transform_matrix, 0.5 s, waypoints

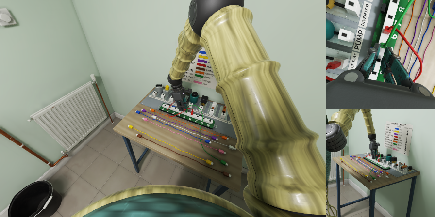R 783 -118 66, -16 -31 -94, -90 43 1, 15. Base. Camera 132 2 683, 72 2 -69, 3 -100 0
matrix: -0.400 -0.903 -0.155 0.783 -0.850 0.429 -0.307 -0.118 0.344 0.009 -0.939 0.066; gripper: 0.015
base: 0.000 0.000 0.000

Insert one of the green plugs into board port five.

matrix: -0.401 -0.903 -0.154 0.783 -0.852 0.429 -0.302 -0.118 0.338 0.010 -0.941 0.072; gripper: 0.008
